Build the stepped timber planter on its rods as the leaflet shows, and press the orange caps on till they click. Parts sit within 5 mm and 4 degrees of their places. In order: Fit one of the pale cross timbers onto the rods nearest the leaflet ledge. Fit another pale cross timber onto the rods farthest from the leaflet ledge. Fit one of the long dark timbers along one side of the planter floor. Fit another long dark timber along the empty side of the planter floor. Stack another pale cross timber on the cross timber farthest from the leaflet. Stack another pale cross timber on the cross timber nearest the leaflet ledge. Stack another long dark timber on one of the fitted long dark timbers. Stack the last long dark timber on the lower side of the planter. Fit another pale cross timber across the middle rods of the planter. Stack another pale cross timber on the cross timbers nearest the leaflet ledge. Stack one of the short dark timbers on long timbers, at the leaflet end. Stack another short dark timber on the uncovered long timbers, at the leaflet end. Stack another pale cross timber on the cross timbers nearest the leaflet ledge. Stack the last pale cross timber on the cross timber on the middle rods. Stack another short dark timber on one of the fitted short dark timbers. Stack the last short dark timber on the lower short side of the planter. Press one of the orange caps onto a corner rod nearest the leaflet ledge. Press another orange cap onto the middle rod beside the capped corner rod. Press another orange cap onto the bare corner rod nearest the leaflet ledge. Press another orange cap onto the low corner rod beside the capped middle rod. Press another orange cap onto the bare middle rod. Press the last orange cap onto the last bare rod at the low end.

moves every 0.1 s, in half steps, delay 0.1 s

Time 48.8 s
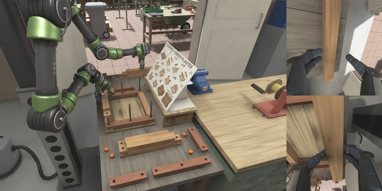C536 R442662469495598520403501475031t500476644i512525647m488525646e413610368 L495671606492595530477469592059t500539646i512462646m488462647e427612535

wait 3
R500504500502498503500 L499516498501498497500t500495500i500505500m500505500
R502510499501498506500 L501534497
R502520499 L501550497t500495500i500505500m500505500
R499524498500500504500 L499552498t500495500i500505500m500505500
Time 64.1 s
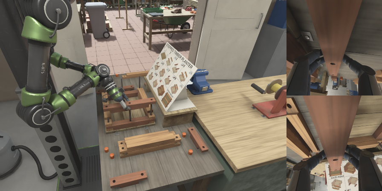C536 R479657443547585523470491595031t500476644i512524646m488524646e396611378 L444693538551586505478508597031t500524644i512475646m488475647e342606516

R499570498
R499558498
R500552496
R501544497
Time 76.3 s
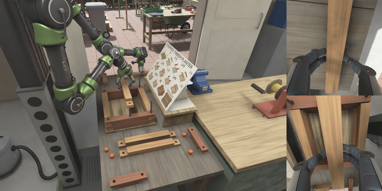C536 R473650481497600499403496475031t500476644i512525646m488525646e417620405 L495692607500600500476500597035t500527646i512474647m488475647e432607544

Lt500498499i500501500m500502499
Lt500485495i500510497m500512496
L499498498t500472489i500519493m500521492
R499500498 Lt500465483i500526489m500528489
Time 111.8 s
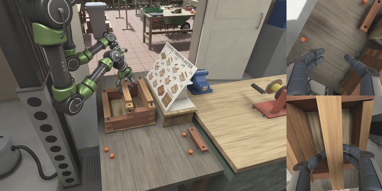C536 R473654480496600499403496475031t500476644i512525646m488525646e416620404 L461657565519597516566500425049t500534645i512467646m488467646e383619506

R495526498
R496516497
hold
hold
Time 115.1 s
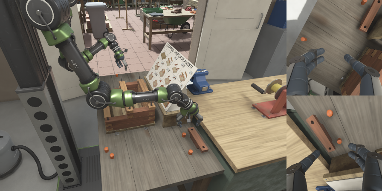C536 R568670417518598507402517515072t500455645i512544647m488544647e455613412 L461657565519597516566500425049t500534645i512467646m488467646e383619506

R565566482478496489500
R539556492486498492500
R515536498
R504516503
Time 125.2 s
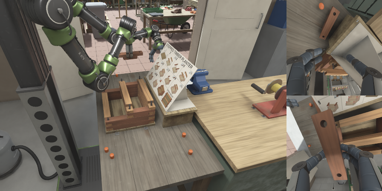C536 R478611520500599515510515402033t500474644i512522646m488526646e441613440 L525642565485589457570479432061t500540645i512461646m488462646e448592553

L498498497
hold
R498504497 L499502498
R498514497e503514501 L498514497e504512503
R498530497e504530503 L498528497e504528503
R499544498e504544503 L498544497e503542501
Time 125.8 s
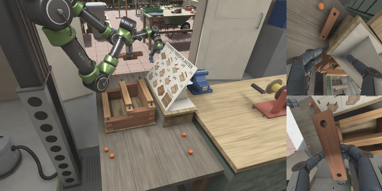C536 R478614520500599515510515402033t500474644i512522646m488526646e441615439 L525645564485589457570479432061t500540645i512461646m488462646e448595553

R499554498e499550498 L499554498e504544503
R499556498e499550498 L499556498e504544503
R498554497e499550498 L498552497e504546503
R498550497e501550502 L498548497e503546501
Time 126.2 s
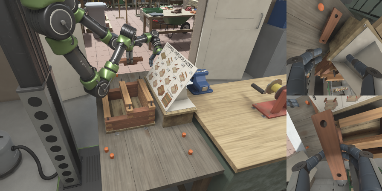C536 R478624521500599515510515402033t500474644i512522646m488526646e440624439 L525655564485589457570479432061t500540645i512461646m488462646e448603553

R498548497e503550501 L496548497e503548501
R498548497e504550503 L496546497e504546503
R498548497e503548501 L498546497e504546503
R498546497e501548502 L498546497e504544503
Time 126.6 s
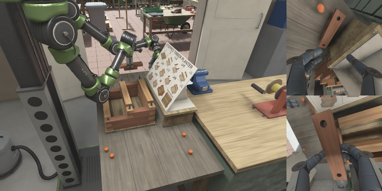C536 R478633520500599515510515402033t500474644i512522646m488526646e440633439 L525664564485589457570479432061t500540645i512461646m488462646e448612553

R498546497e502548503 L499546498e504544503
R498548497e501550502 L499548498e504546503
R499550498e502550503 L497554495501500502500t500502501e504548500
R499548498e502550503 L499550494t500503501e504548500
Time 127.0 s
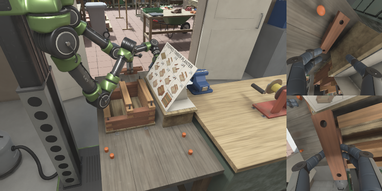C536 R478641520500599515510515402033t500474644i512522646m488526646e440640439 L525672565485589457570479432059t500538645i512461646m488462646e448619553

R498542497e505548504 L499542494e503548501
R498532497e507544508 L497532495e503546501
R498518497e507528508 L497518495e503530501
hold
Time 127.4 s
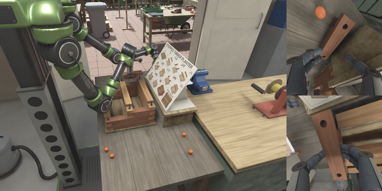C536 R478648520500599515510515402033t500474644i512522646m488526646e440649439 L525679565485589457571479432060t500539645i512461646m488462646e448628553

Lt500503500
hold
hold
R498510497500502500500 L500516496
R498520497498502501500 L502536495
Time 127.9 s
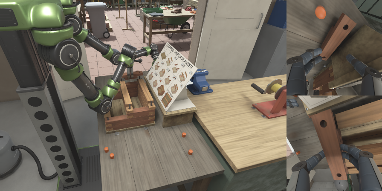C536 R478649520500599515510515402033t500474644i512522646m488526646e441650440 L525680565485589457571479432061t500540645i512461646m488462646e448630553

R498528497 L499552494
R498532497 L499556494
R497536499 L497552495
R497536502 L498542497t500499500
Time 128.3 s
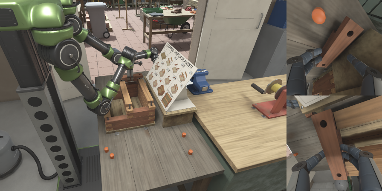C536 R478654520500599514509514401033t500474644i512522646m488526646e439651438 L526689564485589457571479432063t500542645i512461646m488462646e449629554

R498534501 L497524499
R497528499 Lt500498500
hold
R499506498
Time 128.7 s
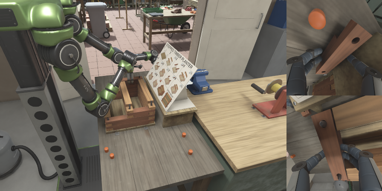C536 R478660521500599514509514401033t500474644i512522646m488526646e437652435 L525693564484589457570480432061t500540646i512462646m488461646e450628554

hold
hold
Rt500515496i500485495m500485495 Lt500495500i500505500m500505500
Rt500499500i500499500m500499500
Rt500499500i500501500m500501500 Lt500495500m500505500
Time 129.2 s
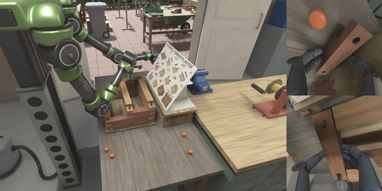C536 R478660521500599514509514401034t500473644i512522646m488526646e437652435 L525693564484589458570480432057t500538646i512464646m488463646e450628554

Rt500498500i500502500m500502500 Lt500495500i500504500m500505500
Rt500497500i500503500m500503500 Lt500495500i500505500m500505500
Rt500495500i500509500m500505500 Lt500495500m500505500
Rt500495501i500509500m500505500 Lt500495500i500504500m500505500
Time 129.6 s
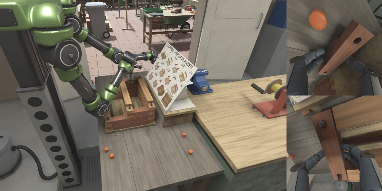C536 R478660521500599514509514401042t500469644i512527647m488530646e437653435 L525693564485589457570480432045t500532646i512470646m488469647e450628554

Rt500497501i500506500m500503500 Lt500501500i500504500m500499500
Li500504500m500499500
Lt500502500i500504501
Li500504501
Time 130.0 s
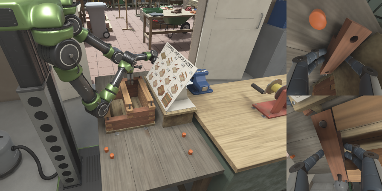C536 R478660521500599514509514401050t500466645i512533647m488533646e437653435 L525693564485589457570480432044t500532646i512474646m488469647e450628554

Li500505500
Li500506500
Li500506500
Lt500492498i500505498m500506499
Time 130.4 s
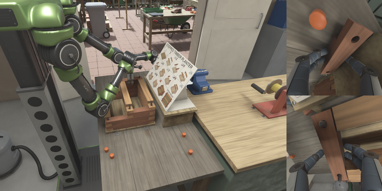C536 R478660521500599514509514401050t500466645i512533647m488533646e437653435 L525693564485589457570480432042t500533646i512478647m488469647e450628554

Lt500478493i500514494m500516496
Lt500466487i500523490m500525493
Lt500468486i500527488m500524492
R496486497 L498486497t500469487i500530487m500525491
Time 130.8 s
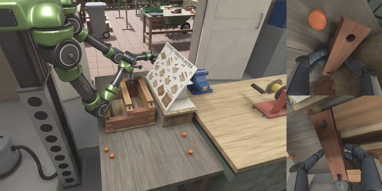C536 R478660521500599514509514401050t500466645i512533647m488533646e437653435 L525693564485589457570480432033t500526644i512478647m488474646e450628554

R496464497 L498464497
R499432498 L499436498
R501404497 L499408498
R507386484500502500500 L499390498
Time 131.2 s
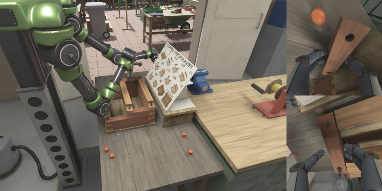C536 R478653521500599514509514401050t500466645i512533647m488533646e439652437 L526686564485589458570480432033t500526643i512478647m488474646e449629553

R517382465499506503500 L498382497
R533404436499512507500 L498380497
R549440407501520511500 L497378495
R562476381501524513500 L498374492499500498500
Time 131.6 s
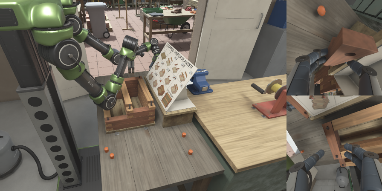C536 R482634514498599514504514401050t500466645i512533647m488533646e447647445 L525666565485590458570480432033t500526644i512478646m488474646e449630553

R569504368502526515500 L499370489
R571522365503526517500 L488368486498496488500t500471488i500532486
R570528365504528516500 L470370478499490473500
R570530365503528514500 L447396474503484455500
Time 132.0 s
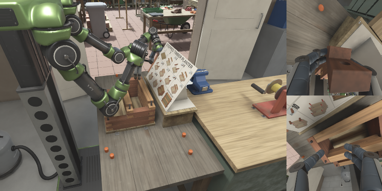C536 R495635492491598517486516402050t500466645i512533647m488533646e452649435 L524644564489591459569477432032t500525644i512477647m488474646e451627554

R569530368505528513500 L431428470505482443500
R570530370505526513500 L419460449505482438500
R572532371504524511500 L416480418506486440500
R574534370503522510500 L423490385504492454500
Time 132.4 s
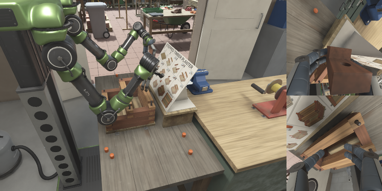C536 R507640469486596523469517407050t500466645i512533647m488533646e452651422 L513632557525590464565457438032t500525644i512477647m488474646e436640549

R574538370502520508500 L438496363503500473500
R576540373501516506500 L455502353501506493500
R578542377497512504500 L470506350498512505500
R581546382495506503500 L477508348499516514500
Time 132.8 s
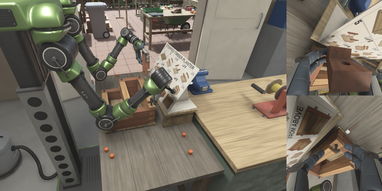C536 R521647446483595526457517411050t500466645i512533647m488533646e455651413 L503631533539586466558449437032t500525644i512477647m488474646e419652534

R583548386493502499500 L483508349498518522500
R582552388491496496500 L486508347499520528500
R584556392489492492500 L491510347500520532500
R584560396485486490500 L493510346501520534500
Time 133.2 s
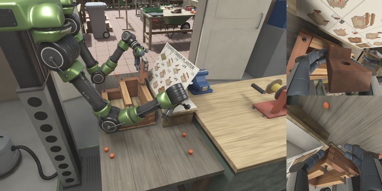C536 R538658423484596522458513410050t500466645i512533647m488533646e464646405 L500634503519590462557458429032t500525644i512477647m488474646e421653523

R586562400481480486500 L494510348501520534500
R587566406479474482500 L494510348502522533500
R587570413478470478500 L494510348502522533500
R577572425481470478500 L494510348502522533500
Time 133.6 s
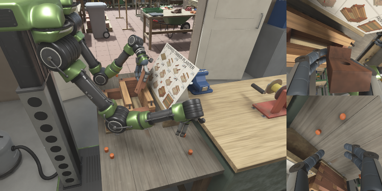C536 R554670405490599509472506404050t500466645i512533647m488533646e473640399 L499636475495593463555471422032t500525644i512477647m488474646e430649514

R566576441484474479500 L494514353504520532500
R544572460487480484500 L494524373504516528500
R526566477491488489500 L494542407502512520500
R510546492494494494500 L495552446500508512500
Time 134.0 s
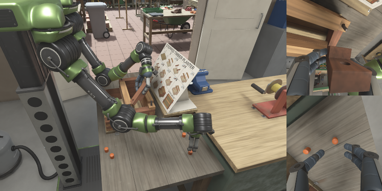C536 R564683396499600501485501401050t500466645i512533647m488533646e478636397 L499640452475591467550483415033t500527644i512478646m488475645e438645504

R503524501 L493558474t500468486i500528490
L488556486
hold
L484524493
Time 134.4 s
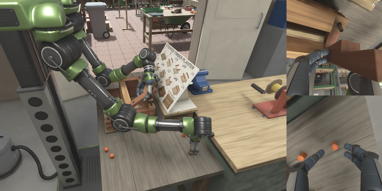C536 R565687396500600500486500401050t500466645i512533647m488533646e478637397 L500647449472591468548485413034t500530645i512480645m488476644e437645503

hold
hold
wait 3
R494494501
hold
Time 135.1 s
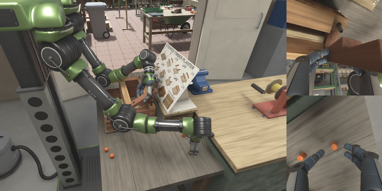C536 R565687396500600500486500401050t500466645i512533647m488533646e478637397 L500647449472591469547485413034t500530645i512480645m488476644e437645503

hold
hold
L494504497498498501500
L502492499500500500500
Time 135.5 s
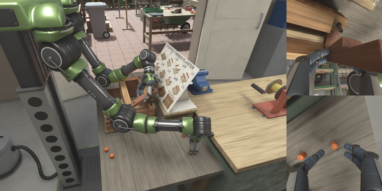C536 R565686396500600500486500401050t500466645i512533647m488533646e477637397 L500647449471591469547485413034t500529645i512480645m488476644e437645503

L503474505
L503456517t500468486i500529488
L489460538
L473478554t500470487i500531486m500525491
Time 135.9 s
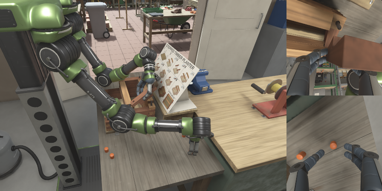C536 R564686396500600500486500401050t500466645i512533647m488533646e477637397 L500641450472591469547485413032t500526644i512478647m488474645e440644503

L459494566
L452502566
R497498502 L458510555
L466518542
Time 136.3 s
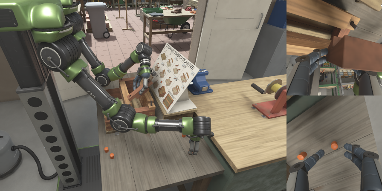C536 R565686396500600500486500401050t500466645i512533647m488533646e478637397 L493641460472591468548484413032t500526644i512478647m488475645e435647507

L481524527
L490524515501500497500
L498520508502500495500
L500516504502502492500
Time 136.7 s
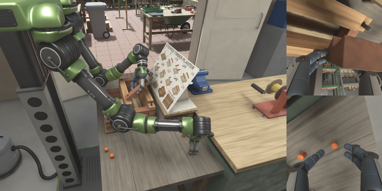C536 R565686396500600500486500401050t500466645i512533647m488533646e478637397 L490645465473591469547484413032t500526644i512478647m488475645e430649510

L502514503504502491500
L502514503503500489500
L501514502502500487500
L501516502502500487500
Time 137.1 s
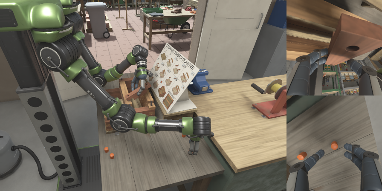C536 R565686396500600500486500401050t500466645i512533647m488533646e478637397 L492648466478593470546483413032t500526644i512478647m488475645e427650510

L503516501504500486500t500471488
L503516501503500485500
L501514502505500484500
L501512502505500484500
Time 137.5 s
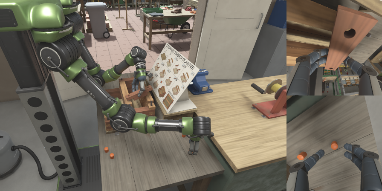C536 R565686396500600500486500401050t500466645i512533647m488533646e478637397 L493650466485595472544481412032t500526644i512479647m488476644e424652511

L499508503502500487500
L498504501
Li500531485
L498502501501498497500
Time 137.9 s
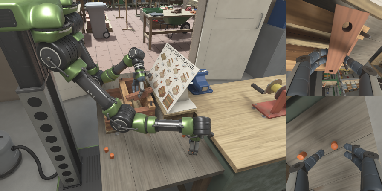C536 R565686396500600500486500401050t500466645i512533647m488533646e478637397 L493651466490596473543480412032t500526644i512479647m488476644e423652511

hold
hold
L500480496502502503500
L501462486505504509500
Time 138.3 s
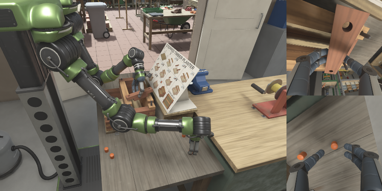C536 R565686396500600500486500401050t500466645i512533647m488533646e478637397 L493651466490596474544480412031t500526644i512479647m488476644e422652511

L505456463508508514500
L506466444512510518500
L508480427513512520500
L507492423513510520500
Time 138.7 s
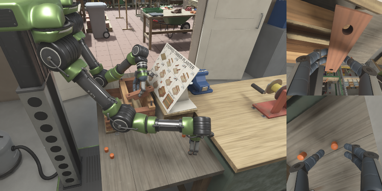C536 R565686396500600500486500401050t500466645i512533647m488533646e478637397 L494645457478596481540491409031t500526644i512479647m488476645e434647504

L505510438510508517500
L502522458507506512500
L499520482
hold
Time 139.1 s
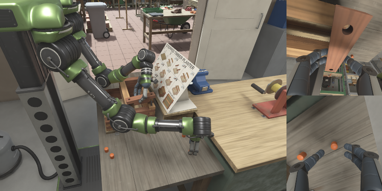C536 R565686396500600500486500401050t500466645i512533647m488533646e478637397 L495648448469594488536500407031t500526644i512479647m488476645e439643498

L498500501
hold
Lt500471489i500532484
hold
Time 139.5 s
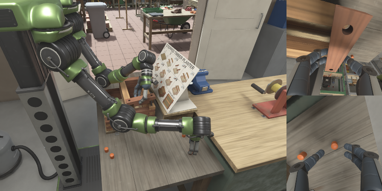C536 R565686396500600500486500401050t500466645i512533647m488533646e478637397 L495648448469594487536499407031t500526644i512479646m488476645e439643498

hold
L497498504
L497500506
hold
